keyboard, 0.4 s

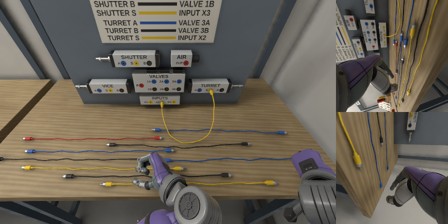R 434 434 191, 82 57 5, -6 -1 100, 9, tips 15 30 124, 15 64 125, 6 43 74, -10 40 66. L -89 445 188, -82 56 6, -7 2 -100, 9, tips 15 -30 124, 15 -64 125, 7 -43 74, -10 -40 65. Base. Head 0 45. Camera 527, 0 70 71, 100 0 0

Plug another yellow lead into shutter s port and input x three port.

R> d1 f17 e2 L> f10 s1 k1 q4 x1
